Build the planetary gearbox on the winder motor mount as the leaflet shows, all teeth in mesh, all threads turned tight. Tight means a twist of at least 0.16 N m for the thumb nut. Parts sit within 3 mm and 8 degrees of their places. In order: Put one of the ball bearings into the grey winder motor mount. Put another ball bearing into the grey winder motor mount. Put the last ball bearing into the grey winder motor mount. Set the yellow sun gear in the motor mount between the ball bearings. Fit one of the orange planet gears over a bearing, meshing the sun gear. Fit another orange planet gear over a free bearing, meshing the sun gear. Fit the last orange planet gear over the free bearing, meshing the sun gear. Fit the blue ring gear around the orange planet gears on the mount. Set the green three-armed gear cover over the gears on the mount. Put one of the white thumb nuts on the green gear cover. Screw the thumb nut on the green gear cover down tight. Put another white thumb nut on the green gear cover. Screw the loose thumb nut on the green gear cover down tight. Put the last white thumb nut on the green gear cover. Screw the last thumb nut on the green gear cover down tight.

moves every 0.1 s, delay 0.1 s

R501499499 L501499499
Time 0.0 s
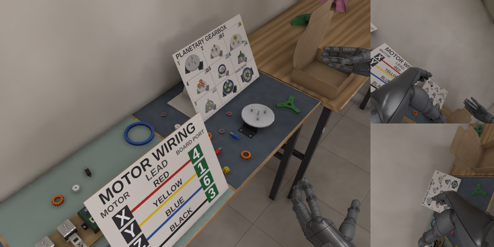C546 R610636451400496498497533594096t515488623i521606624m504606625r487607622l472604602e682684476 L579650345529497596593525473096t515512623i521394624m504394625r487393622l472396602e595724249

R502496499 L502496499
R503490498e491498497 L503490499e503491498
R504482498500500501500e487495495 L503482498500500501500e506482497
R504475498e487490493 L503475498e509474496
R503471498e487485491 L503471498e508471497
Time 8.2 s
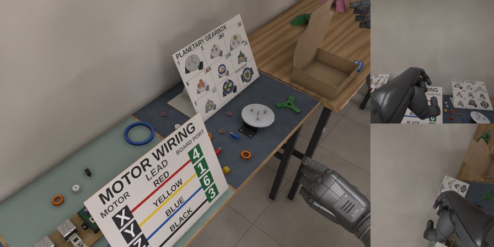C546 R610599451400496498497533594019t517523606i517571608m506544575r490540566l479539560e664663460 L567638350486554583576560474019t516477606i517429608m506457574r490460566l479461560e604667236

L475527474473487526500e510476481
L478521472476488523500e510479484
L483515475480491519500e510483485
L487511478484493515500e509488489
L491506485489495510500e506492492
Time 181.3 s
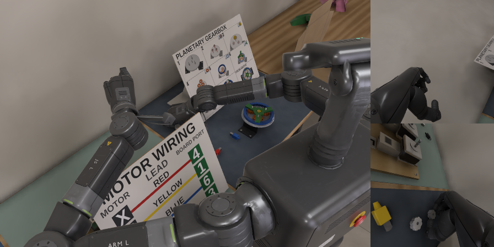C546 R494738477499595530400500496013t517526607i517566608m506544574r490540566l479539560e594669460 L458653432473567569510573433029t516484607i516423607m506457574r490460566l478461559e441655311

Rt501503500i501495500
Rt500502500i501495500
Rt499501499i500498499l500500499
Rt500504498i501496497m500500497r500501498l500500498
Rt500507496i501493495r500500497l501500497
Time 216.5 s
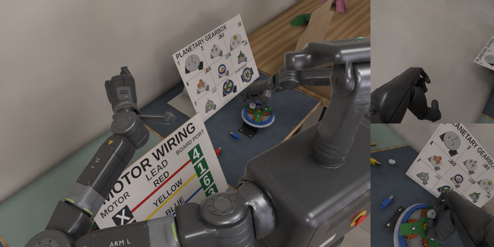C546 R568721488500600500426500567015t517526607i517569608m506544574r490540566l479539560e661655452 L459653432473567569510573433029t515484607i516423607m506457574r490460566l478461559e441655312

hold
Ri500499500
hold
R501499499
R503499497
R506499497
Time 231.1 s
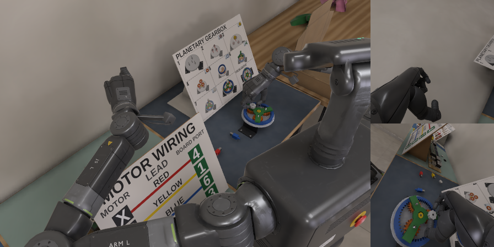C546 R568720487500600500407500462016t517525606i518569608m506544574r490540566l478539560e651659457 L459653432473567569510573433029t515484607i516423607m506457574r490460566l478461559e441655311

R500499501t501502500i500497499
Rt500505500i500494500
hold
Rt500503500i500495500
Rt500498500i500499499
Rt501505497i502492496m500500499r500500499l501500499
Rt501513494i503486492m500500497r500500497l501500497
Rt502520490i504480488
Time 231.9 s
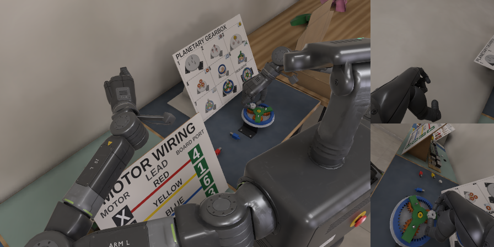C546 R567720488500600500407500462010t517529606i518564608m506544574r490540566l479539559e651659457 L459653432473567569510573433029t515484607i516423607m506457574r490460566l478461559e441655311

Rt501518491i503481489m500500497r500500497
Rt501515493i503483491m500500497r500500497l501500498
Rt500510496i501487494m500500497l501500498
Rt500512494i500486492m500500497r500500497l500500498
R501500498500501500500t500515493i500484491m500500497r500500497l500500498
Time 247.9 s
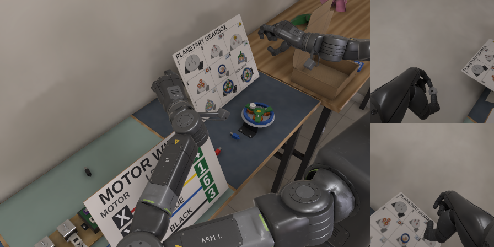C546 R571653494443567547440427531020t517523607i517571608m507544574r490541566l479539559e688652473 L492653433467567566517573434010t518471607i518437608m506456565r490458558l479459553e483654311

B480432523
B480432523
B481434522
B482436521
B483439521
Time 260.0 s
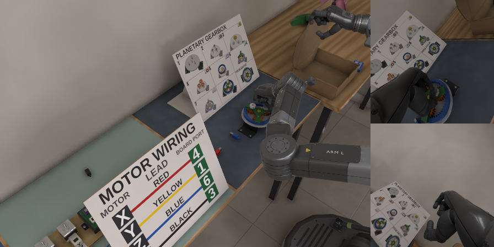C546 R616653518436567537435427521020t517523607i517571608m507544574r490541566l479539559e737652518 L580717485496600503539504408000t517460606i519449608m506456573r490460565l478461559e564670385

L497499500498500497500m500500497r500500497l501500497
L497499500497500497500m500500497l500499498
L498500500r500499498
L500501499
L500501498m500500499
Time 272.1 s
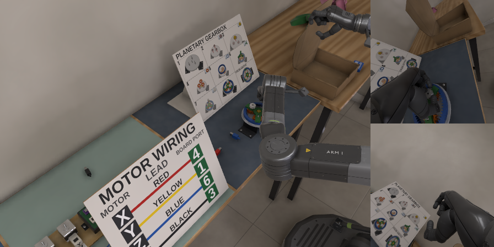C546 R615653518436567537435427521020t517523607i517571608m507544574r490541566l479539559e737652518 L584720485500600499479499402012t517473606i518436606m507457574r490460566l479461559e564669384

L496498500
L490498494
L487499495
L485499499t497500500
L486500503
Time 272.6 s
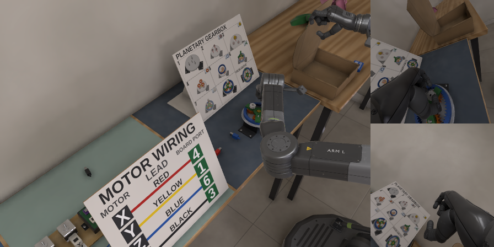C546 R616653517436567537436426521020t517523607i517571608m507544574r490541566l479539559e737652518 L582719486500600499479499402014t521474607i517433607m507457574r490460566l479461559e564669386

L489500508t495498499
L493500509t495498499
L495500501t495496498
L497500490
L496499480t500496498e492498480
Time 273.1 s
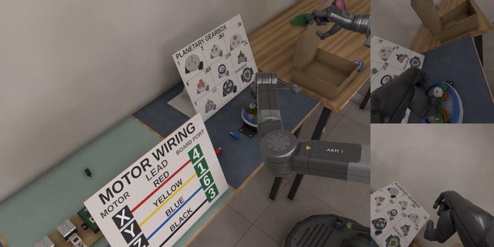C546 R615653518436567537435427521020t517523607i517571608m507544574r490541566l479539559e737652518 L578720488500600499479499402014t515474607i517433607m507457574r490460566l479461559e565669387

L495498478t502500500e492497479
L500498486e495498489
L505499498t502502501
L511500503
L514500503
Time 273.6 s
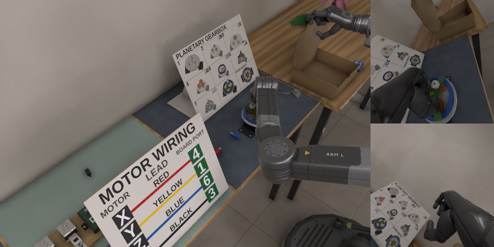C546 R615653518436567537435427521020t517523607i517571608m507544574r490541566l479539559e737652518 L577719483500600500480500402014t517473606i517431608m507457574r490460566l479461559e562668381

L513500502i501503500
L508500502i501504499
L504500502
Li500503499
hold
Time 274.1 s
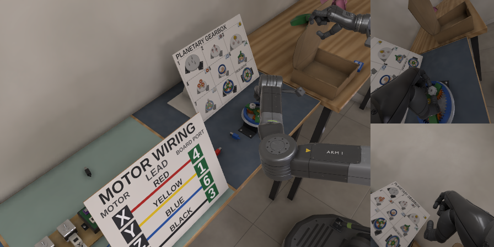C546 R616653518436567537436426521020t517523607i517571608m507544574r490541566l479539559e737652518 L581719484500600499480499402014t517474607i518434607m507457574r490460566l479461559e563668384

Li500501500
hold
hold
Li500500501
hold
Li499499501
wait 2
L498500497i500499500
L498501494i500499499
L501501492
L505500491
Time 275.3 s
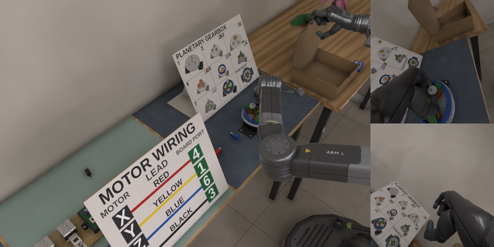C546 R616653518436567537436427521020t517523607i517571608m507544574r490541566l479539559e737652518 L580720484500600499479500402014t517473607i517432608m507457574r490460566l479461559e563669383

L507500490i500503499
L506500489
L505500498i501506499
L504500509i501508498
L504500518
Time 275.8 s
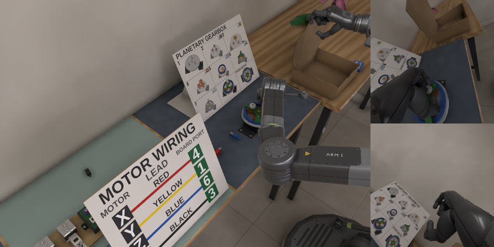C546 R616653518436567537436427521020t517523607i517571608m507544574r490541566l479539559e737652518 L583720481500600500479500402016t517474607i517429608m507457574r490460566l479461559e562669381

L504499520i500502500
L501498511i500499501
L496498500i500498501
L490498495501500500500t499497498
L487498496
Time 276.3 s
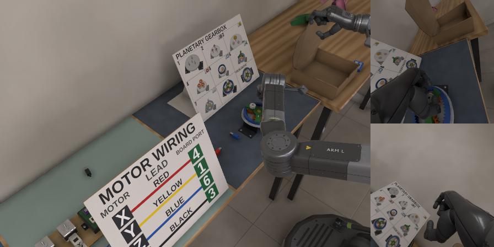C546 R616653518436567537436426521020t517523607i517571608m507544574r490541566l479539559e737652518 L584720487500600499479499402015t519475608i518434608m507457574r490460566l479461559e565669387

L486498500t497497499
L486498504
L490498509t495497498
L493498510t496496498
L497498501t497495497e499496500
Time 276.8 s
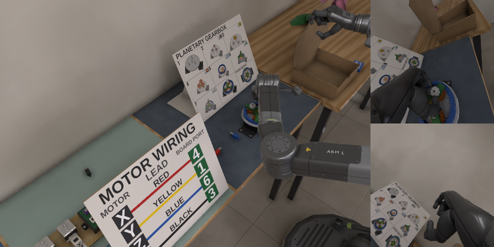C546 R615653517436567537435426521020t517523607i517571608m507544574r490541566l479539559e737652518 L578720487500600499480499402015t518475608i518433608m507457574r490460566l479461559e565669387

L497498489
L496498479
L496498477t502501501
L500498487
L505499498t502502501
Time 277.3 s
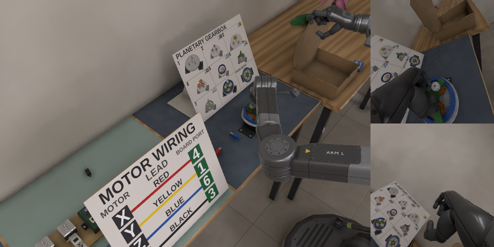C546 R616653518436567537436427521020t517523607i517571608m507544574r490541566l479539559e737652518 L576720483500600500479500402011t515471605i517432608m507457574r490460566l479461559e563669382

L510500503
L513499502
L515499498i500503498
L514499494
L510500489i501505498
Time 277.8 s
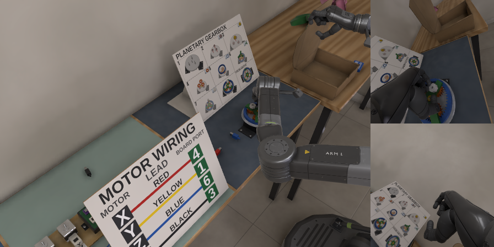C546 R615653518436567537435427521020t517523607i517571608m507544574r490541566l479539559e737652518 L580720483500600500480500402014t517473606i517431609m507457574r490460566l479461559e563669382

L506500489
L503500498
L502500510i501507498
L503500519
L505499520i500501499
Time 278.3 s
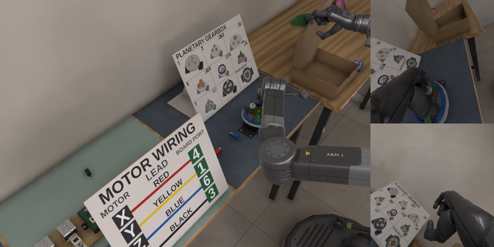C546 R616653517436567537436426521020t517523607i517571608m507544574r490541566l479539559e737652518 L583720483500600500479500402012t517473606i518435607m507457574r490460566l479461559e563669382

L502498510i499498501
L496498500i499497501
L490498495
L487499496
L485499499t497499500
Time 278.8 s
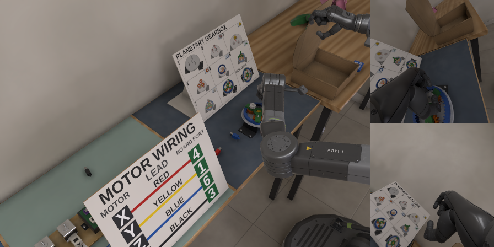C546 R616653518436567537436426521020t517523607i517571608m507544574r490541566l479539559e737652518 L584720487500600500479500402013t520473606i517434607m507457574r490460566l479461559e565670387

L484499503t495499499
L487499508t494498499e502496507
L492500510t494497498e503496509
L495499502t495496498
L497500490
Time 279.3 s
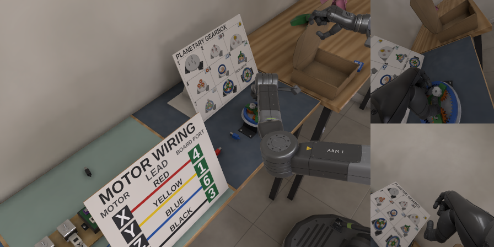C546 R615652517436567537435426521020t517523607i517571608m507544574r490541566l479539559e737652518 L578720488500600500480500402015t516475608i517433607m507457574r490460566l479461559e565668387

L496499479t500498499
L496499477t502500500
L500498486t503501500
L505499498t502501501
L510500503
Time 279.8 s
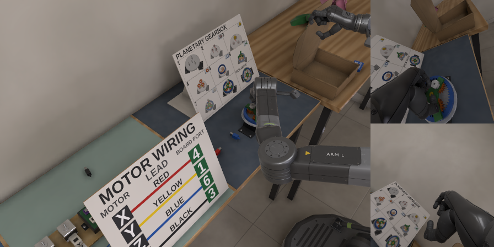C546 R616653518436567537436427521020t517523607i517571608m507544574r490541566l479539559e737652518 L576720482500600500480500402014t516472606i517431608m507457574r490460566l479461559e562669381

L513499502
L515499498i500503499
L514499494
L510500489i501504499
L506501489i501505499
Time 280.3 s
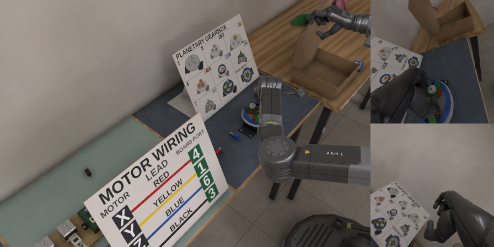C546 R616653518436567537436427521020t517523607i517571608m507544574r490541566l479539559e737652518 L581720483500600500480500402014t517473607i517430608m507457574r490460566l479461559e563669382

L504501498i501506498
L503501510i501507498
L504500518
L504499520i500501500
L501499510i499498501
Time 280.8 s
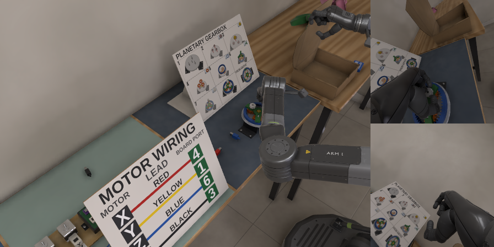C546 R615653517436567537435427521020t517523607i517571608m507544574r490541566l479539559e737652518 L583720485500600500479500402012t517473607i518436607m507457574r490460566l479461559e564670384

L496498500i499497501
L490499495
L487499496t498499499
L485499499e498496499
L484499503t495499499
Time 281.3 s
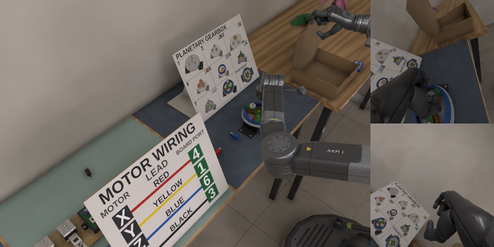C546 R616653518436567537436426521020t517523607i517571608m507544574r490541566l479539559e737652518 L583720487501600500479500402014t521474607i517433608m507457574r490460566l479461559e565670386

L487499508
L493499510t494497498
L496499502t495496497
L497499490
L496499480t500497498
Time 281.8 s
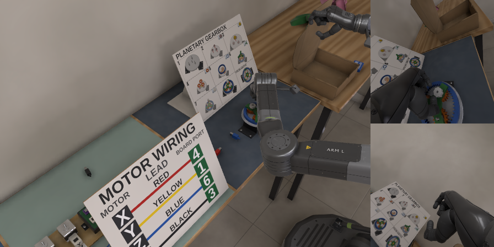C546 R615653517436567537435427521020t517523607i517571608m507544574r490541566l479539559e737652518 L577720488500600499479500402014t515474607i517433608m507457574r490460566l479461559e565669388

L496499477t502500501
L500499486t503501501
L504499498
L510500503
L513500503
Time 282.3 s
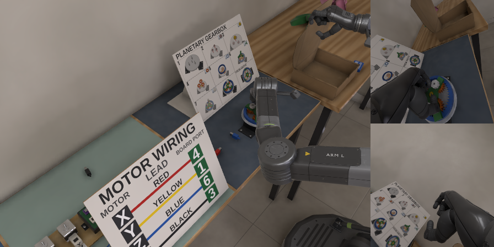C546 R615653518436567537435427521020t517523607i517571608m507544574r490541566l479539559e737652518 L576720482500600500480500402014t517473606i517431609m507457574r490460566l479461559e563669381

L512499502i500503498
L508499503i501503498
Li501504498
hold
Li500501500
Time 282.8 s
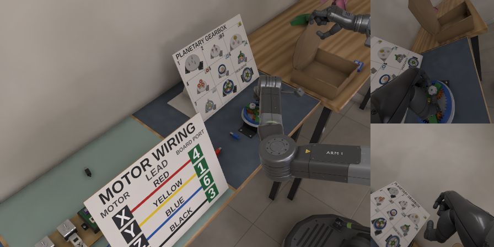C546 R616653518436567537436426521020t517523607i517571608m507544574r490541566l479539559e737652518 L580720484500600500479500402013t517473606i518434607m507457574r490460566l479461559e564669384

Li500500501
L500499499
hold
hold
Li499499500
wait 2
L500499499500492500500t500501500
L500499499500482500500
L500499498500470500500
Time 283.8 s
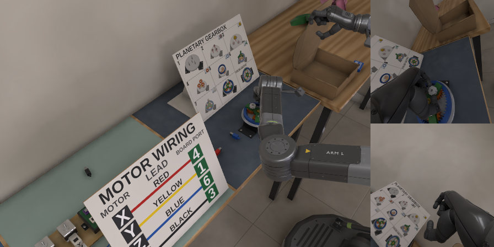C546 R616653518436567537435427521020t517523607i517571608m507544574r490541566l479539559e737652518 L580720485500600499485500401014t517473606i517433608m507457574r490460566l479461559e564669384

L500499498500463500500
L501499498500458500500e505504509
L501499499500456500500
L501499499500455501500
L501499499500456501500
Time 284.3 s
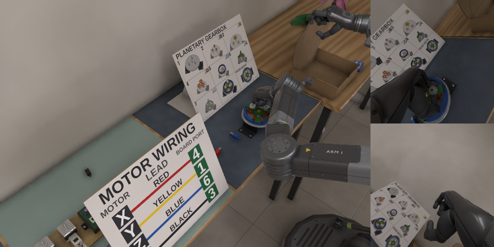C546 R616653518436567537436427521020t517523607i517571608m507544574r490541566l479539559e737652518 L580720484501600500547499412014t517474606i517433608m507457574r490460566l479461559e565671386

L501499498500461501500
L501499498500466500500e514504524
L501499498500479500500
hold
hold
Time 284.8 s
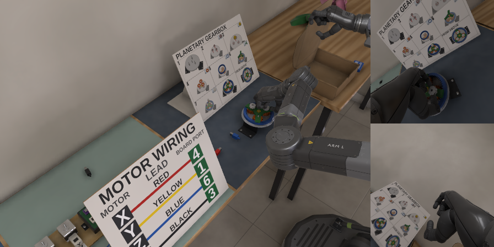C546 R616653518436567537435427521020t517523607i517571608m507544574r490541566l479539559e737652518 L581720484500600500585500447014t517474606i517433608m507457574r490460566l479461559e571674396

hold
L500499499500500500500
L500499499t500495500i500505500
hold
hold
Lt500499501i500499500
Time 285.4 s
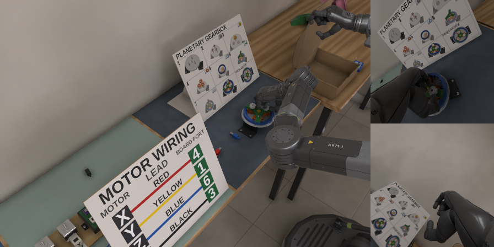C546 R616653518436567537436427521020t517523607i517571608m507544574r490541566l479539559e737652518 L580720484500600500585500447009t517470606i518436608m507457574r490460566l479461559e571674397

Lt501495497i502508496m500500499r500500499l500500499
Lt502487494i503515492m500500497r500500497l500500497
Lt502481490i504520488l501500497
Lt502481490m500500497r500500497
Lt502479489i504521488m500500497r500500497l501499498
Lm500500497l501499498
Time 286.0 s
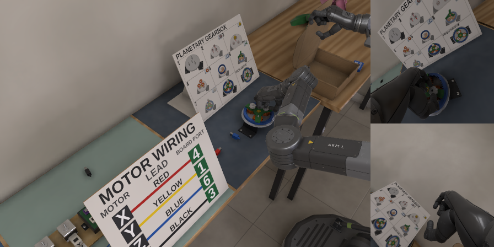C546 R616653518436567537435427521020t517523607i517571608m507544574r490541566l479539559e737652518 L580720484500600500585500447008t518469606i518437608m507457571r490460563l479461556e571674397

L500500499500507500500m500500497r500500497l500500498
L500500499500520500500i504521487m500500497r500500497l500500498
L500500499500531500500
L500500499500537500500m500500497r500499498l500499498
L501500499500538500500e487491478
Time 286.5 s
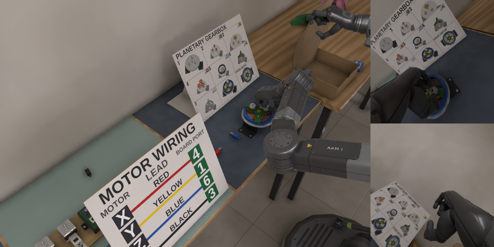C546 R616653518436567537435427521020t517523607i517571608m507544574r490541566l479539559e737652518 L580720484500600499568500426008t518469607i518437608m507456566r490460559l479460553e569673392

L501500499500538500500
L501500499501537500500m500499498r499499498l500499499
L501500499501537499500
L501500499501537499500
L502500499500538500500r500498499
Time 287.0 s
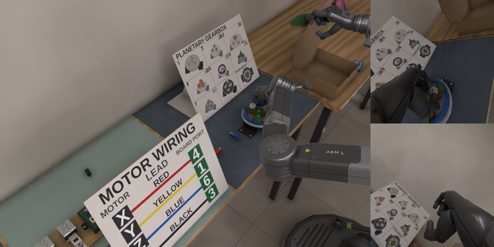C546 R615653518436567537435427521020t517523607i517571608m507544574r490541566l479539559e737652518 L580720485500600499513499401008t519469607i518437608m507455563r490459556l478458551e564669384

L502500499501536500500
L502500499501532500500
L502500499501529500500
L502500498500528500500
L502500498500528500500
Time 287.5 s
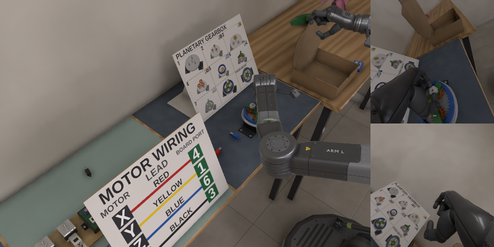C546 R616653518436567537435427521020t517523607i517571608m507544574r490541566l479539559e737652518 L580720485499600500462500408008t520469607i518437609m507455563r490457556l478458551e564668385

L502500498500528500500
L503500498500524500500
L503500498500518500500
L503500497500513500500
L503500497500511500500
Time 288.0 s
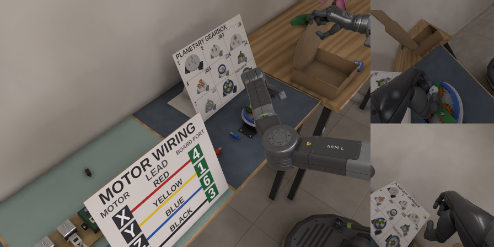C546 R615653518436567537435427521020t517523607i517571608m507544574r490541566l479539559e737652518 L580720485499600500432500427008t521469607i518437609m507455563r490457556l478458551e567669392

L503500497500510500500t497480488i505522486e503497509
L502500497500510500500
L502500497500511500500
L502500497500511500500
L502500497500510500500
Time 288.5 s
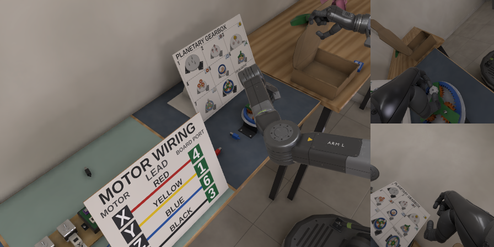C546 R616653518436567537435427521020t517523607i517571608m507544574r490541566l479539559e737652518 L580720485499600500422500438008t522469607i517437609m507455563r490457556l478458551e569668396

L502500497499510500500
L502500497499511500500
L500499498500499500500
L500499498501495500500
Lt495479487i505522485
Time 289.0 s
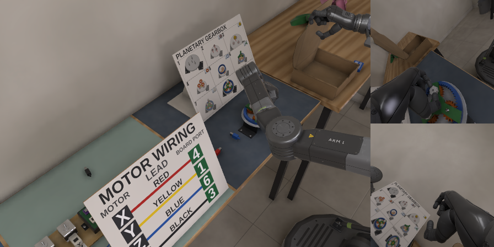C546 R616653518436567537436427521020t517523607i517571608m507544574r490541566l479539559e737652518 L580720486500600500418500443008t521469607i517437609m507455563r490457556l478458551e571668399

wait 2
Lt498484492i504518490
Lt498494497i501507497
Lt500501500i500499500
Lt500502500
Lt500503500i500498500
Lt500503500i500497500
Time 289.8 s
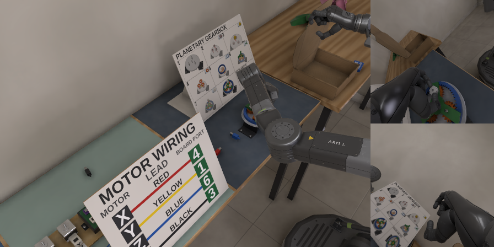C546 R616653518436567537435427521020t517523607i517571608m507544574r490541566l479539559e737652518 L580720485500600501419500442009t521470607i517436609m507455563r490457556l478458551e570668398

Lt499505500i499494499m500500502r500501501l500501501
Lt498503500i500496499m500501506r500501502l500500503
Lt497502499i500498499r500502506l500501503
Lm500500506r500501504l501503504
Lt498500500i500501500m500500506r500503504l501502505
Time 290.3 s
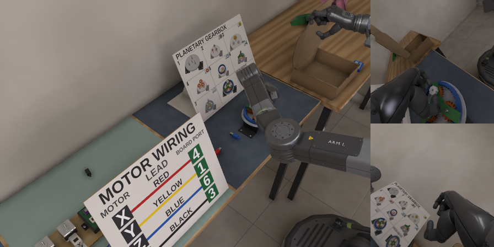C546 R616653518436567537435427521020t517523607i517571608m507544574r490541566l479539559e737652518 L580720485500600501418500442016t519475607i517430608m507456568r490458558l478459553e570668398

Lt499500500r500502503l500500503
Lr500501503l500499503
Ll500500502
Lm500500501r500500502
Lr500499501
Lt499502500i499498500r500499501
